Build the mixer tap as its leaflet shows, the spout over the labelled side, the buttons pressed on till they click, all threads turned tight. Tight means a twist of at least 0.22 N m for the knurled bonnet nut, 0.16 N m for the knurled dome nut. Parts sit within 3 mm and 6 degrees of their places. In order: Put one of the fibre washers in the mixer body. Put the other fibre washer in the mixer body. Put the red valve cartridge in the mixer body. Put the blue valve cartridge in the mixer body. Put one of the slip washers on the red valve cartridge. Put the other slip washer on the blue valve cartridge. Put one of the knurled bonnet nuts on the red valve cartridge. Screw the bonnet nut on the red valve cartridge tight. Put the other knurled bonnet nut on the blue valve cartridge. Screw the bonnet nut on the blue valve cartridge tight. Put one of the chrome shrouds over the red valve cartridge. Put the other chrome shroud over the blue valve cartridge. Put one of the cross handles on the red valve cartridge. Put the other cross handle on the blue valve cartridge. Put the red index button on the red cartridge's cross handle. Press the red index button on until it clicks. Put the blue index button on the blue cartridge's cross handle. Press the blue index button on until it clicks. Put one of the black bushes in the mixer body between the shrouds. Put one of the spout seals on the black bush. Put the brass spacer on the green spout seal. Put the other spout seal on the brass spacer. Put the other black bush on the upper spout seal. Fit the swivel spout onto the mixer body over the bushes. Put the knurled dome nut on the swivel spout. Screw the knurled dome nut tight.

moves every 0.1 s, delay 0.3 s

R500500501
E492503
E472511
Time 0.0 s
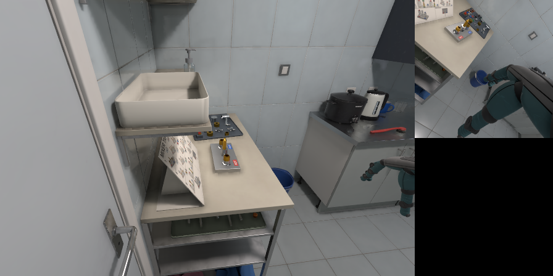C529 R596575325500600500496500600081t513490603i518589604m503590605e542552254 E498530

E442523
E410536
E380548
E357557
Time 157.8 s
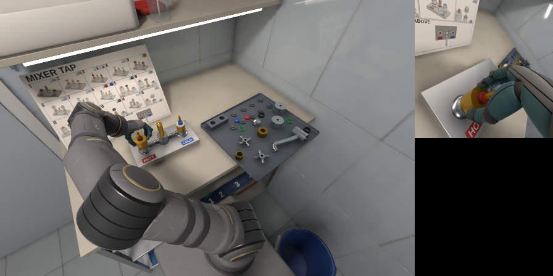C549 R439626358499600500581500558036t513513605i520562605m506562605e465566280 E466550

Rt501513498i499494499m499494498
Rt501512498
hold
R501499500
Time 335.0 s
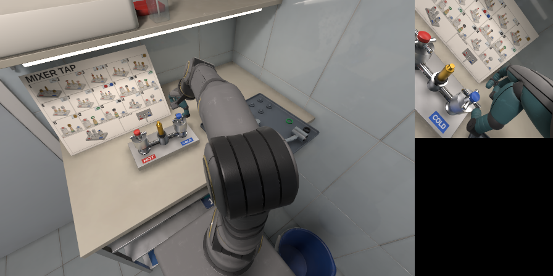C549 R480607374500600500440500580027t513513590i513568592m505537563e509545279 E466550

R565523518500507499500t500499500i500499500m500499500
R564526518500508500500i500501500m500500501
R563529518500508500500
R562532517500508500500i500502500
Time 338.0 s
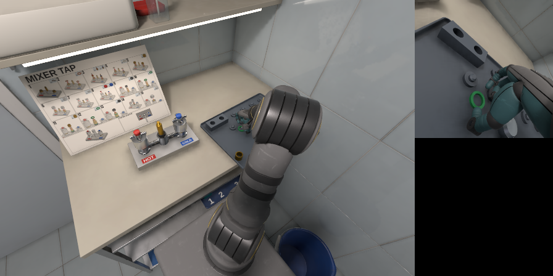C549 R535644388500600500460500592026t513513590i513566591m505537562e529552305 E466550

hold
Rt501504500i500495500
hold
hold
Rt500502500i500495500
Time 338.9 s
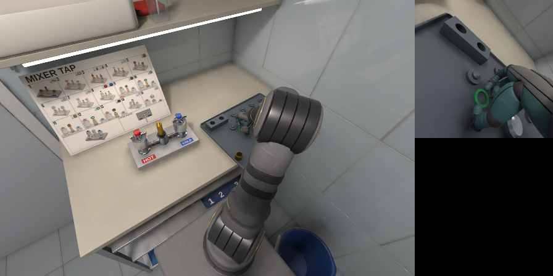C549 R535646388500600500460500592018t514517590i514558591m505537562e529552306 E466550

Rt500500499i500499500
Rt499502499i500498499m500500498
R499498500t499503499i500497498m500500497
R498493500t500504499i501496498
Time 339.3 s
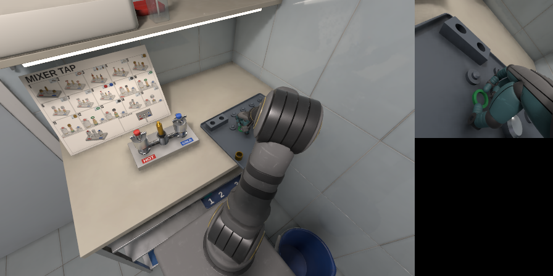C549 R535646388500600500460500592015t514519591i515556592m505537562e529552306 E466550

R494484499500499500500m500500497
R489475498500498501500i501495498m500500497
R480467495499496501500t500503499
R469462492499495502500m500500497
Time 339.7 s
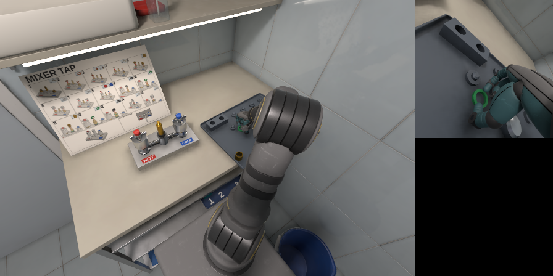C549 R534644388500600500460500592014t514520591i515557592m505537559e528551305 E466550

R459459490498494502500
R452459488498494502500
R448460487498494502500m500500498
R445463486498494502500
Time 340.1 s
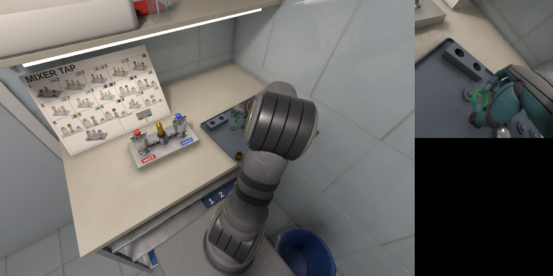C549 R525632386498600499456500590014t514520591i515557592m505537556e522548298 E466550

R443465485498493503500
R441468485498493503500
R440470485499493503500
R440472485499493503500
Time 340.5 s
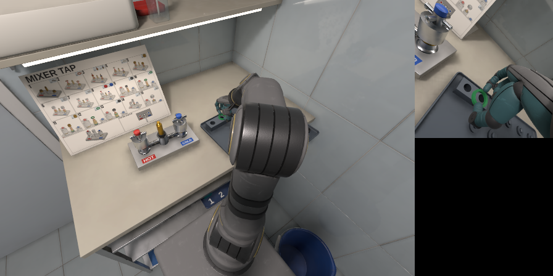C549 R508619381496600497449501586014t514520591i515557592m505537554e515545289 E466550

R439474484498493503500
R437477484498493503500
R437481484498493503500
R438485484498492503500
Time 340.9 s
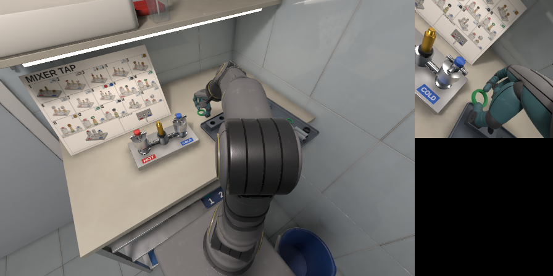C549 R488610376494600496443500582014t514520591i515557592m505537554e511545283 E466550

R443492485498493502500
R450499487498493502500
R460507490499494502500
R471514493499495502500
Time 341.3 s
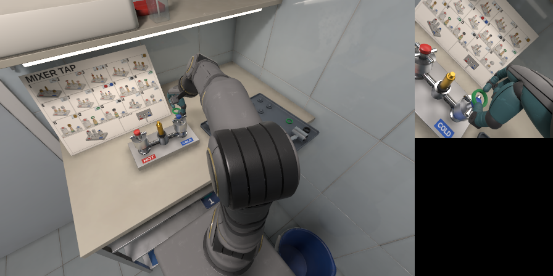C549 R467604371492599493436500577014t514520591i515557592m505537554e509545281 E466550

R482518496
R491519499
R497514500
hold
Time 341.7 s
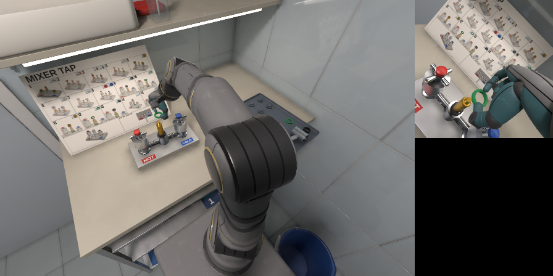C549 R456608368490599491432500573014t514520591i515557592m505537554e509545284 E466550

hold
R501501501
hold
hold
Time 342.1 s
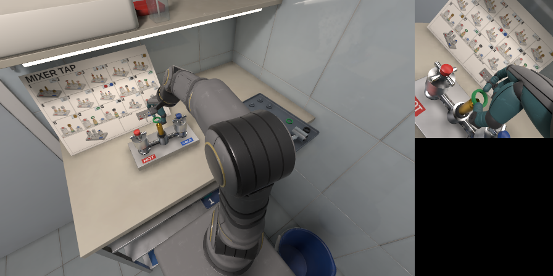C549 R455612368490599491431500573014t514520591i515557592m505537554e510545285 E466550

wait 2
R500503501
R500506502
R500512502
R500517502
R501520501
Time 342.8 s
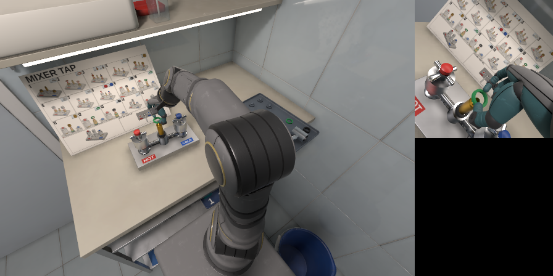C549 R455612368490599491431500573014t514520591i515557592m505537554e510545286 E466550

R501521501500500501500
R501522500498500503500
R500524501495500505500
R501525501493500506500
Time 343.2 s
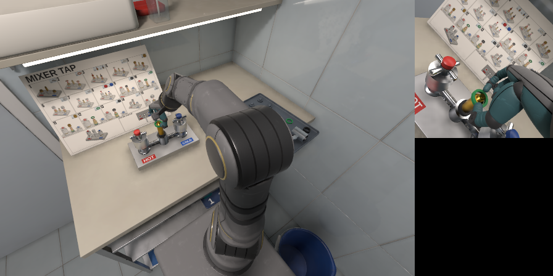C549 R456618368490599491431500573014t514520591i515556591m505537554e510545288 E466550

R501523501493500507500
R500520501495500505500
R500516501497500503500
R500511500
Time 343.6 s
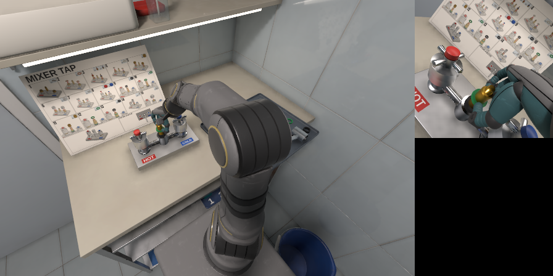C549 R455625368484598485431500573014t514520591i515557591m505537554e511546294 E466550

R500506500
R500503500
R500500500
hold
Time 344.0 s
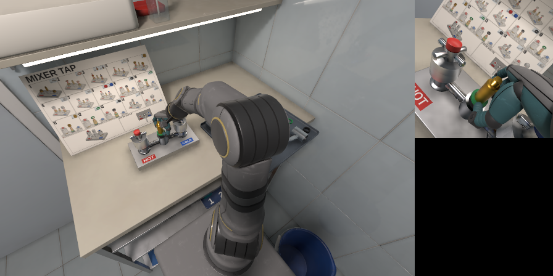C549 R455628368481597483431500573014t515520590i515557591m505537554e511547296 E466550

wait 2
Rt499502499i501496499
Rt499501500i500499500
Rt500499500i500501500
Rt500498500
Rt500497500i500502500
R500500501t500497500i500503500
Rt499496500i499506500m500500501
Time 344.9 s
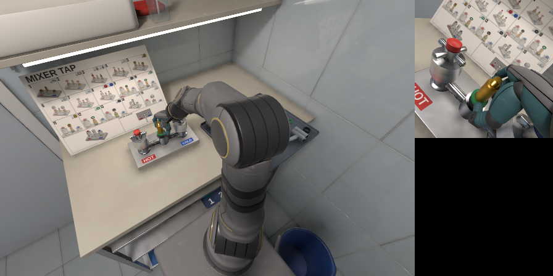C549 R455628368481597483431500573015t514520591i515558591m505537554e512547296 E466550

Rm500499505
Ri499503500m500499506
Rm500500506
R500499500
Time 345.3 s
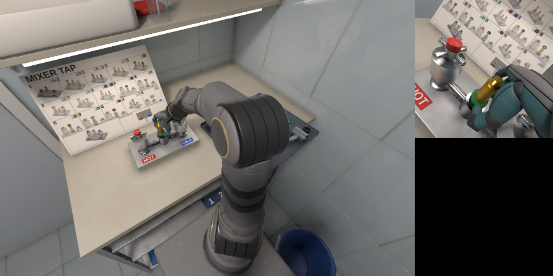C549 R455628368481597482431500573022t514516591i514563591m505537555e512547296 E466550

R500495500m500500503
R500489500m500500502
R500480501
R500474501
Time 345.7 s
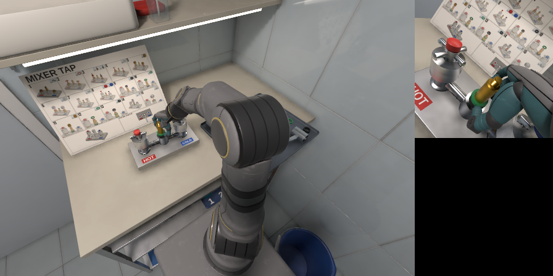C549 R455628368481597482431500573023t514515591i513563591m505537561e512546296 E466550

R500474500
R500478500501500499500
R499483500503500497500
R499488500505500494500
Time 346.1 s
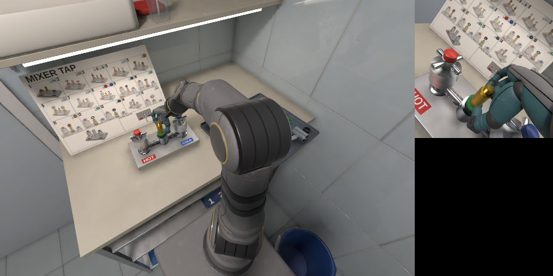C549 R455621368481597483431500573023t514515591i513563591m505536562e511546292 E466550

R499489500508500492500
R499489500510500490500
R499489499510500490500
R498490499509500491500
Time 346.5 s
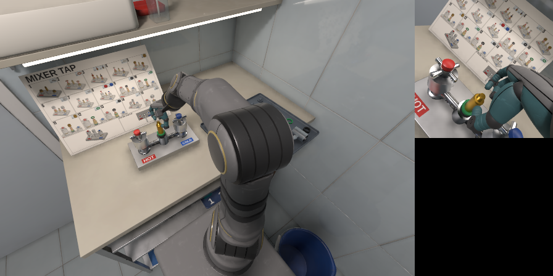C549 R455616368487598487431500573023t514515591i513563591m505536562e510545288 E466550

R499493499507500493500
R499495500505500495500
hold
hold
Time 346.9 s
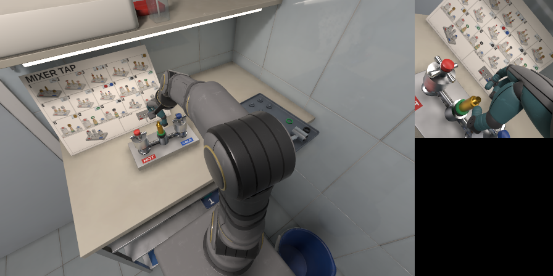C549 R455613368497600498431500573023t514515591i513563591m505536562e509545284 E466550

hold
hold
hold
hold
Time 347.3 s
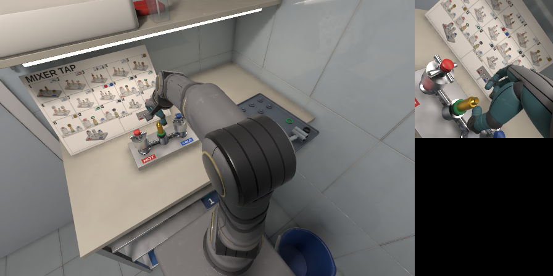C549 R455612368499600500431499573023t514515591i513563591m505536562e509545283 E466550

R501500501
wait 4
Rt500499503i500503505m500500504
Rt501492510i501511512m499504519
Rt501483513i503520513m499524537
Rt500478510i504521508m500544538
Rt500483504i505513502m501545524
Rt499491500i503503500m501529509
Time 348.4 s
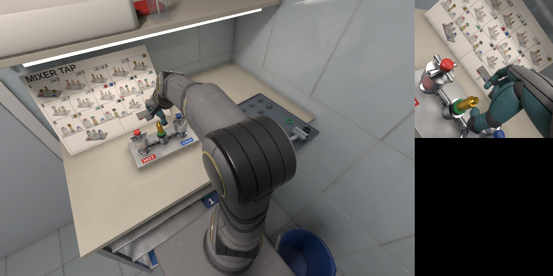C549 R455612368499600500431499573037t514508600i514575603m504540581e509545283 E466550

Rt499495499i503502500m501518500
hold
Rm500506499
R501499500t500507501i500494501m500498499
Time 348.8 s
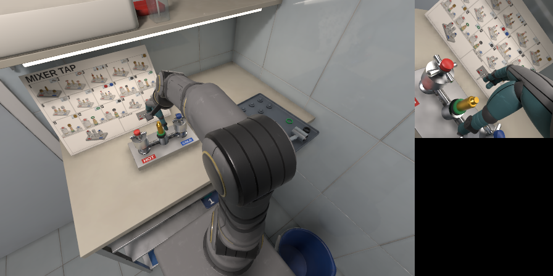C549 R455612368499600500431499573081t514491604i519587605m505584606e509545283 E466550

R502494500t500512501i500488501m500491500
R505488499t500513501i500486501m500488500
R513481498t499513500i500488500m500487500
R525479495500501500500t499512500i500489500m500488500e495501478
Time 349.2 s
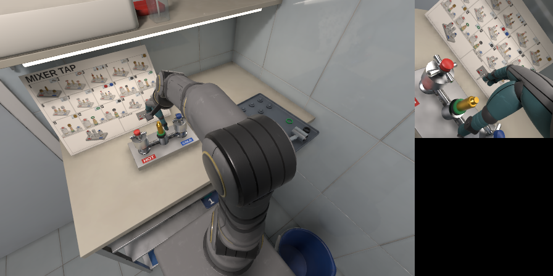C549 R456612368499600500431499573077t513495604i520583605m505586605e509545283 E466550

R541482492500502500500t500511500i500490500m500488500
R554488489t500507500i500495500m500495500
R564497486499502500500t500504500i500496500m500495500
R569504485499502500500m500499500
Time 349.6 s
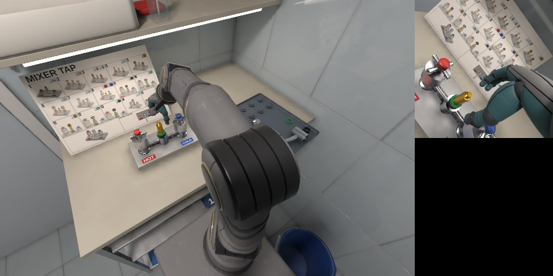C549 R463605366499600500432499573047t512510605i520569605m505571605e508545276 E466550

R570511485499502500500t501509499i500495499m500495499
R570515485500502500500t500501500i500499500m500499500
R569520485500502499500t501507499i500496499m500495499
R569524485500502499500t500496500i500502500m500500501
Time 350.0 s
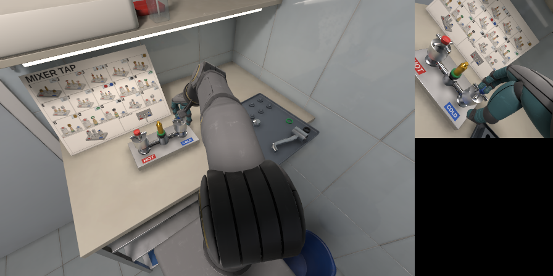C549 R484606362499600500434499575038t513515604i520564605m505566605e507546267 E466550

R567529486499502499500t500497500
R564533486499502499500
R558537488499502499500
R550540489499502499500
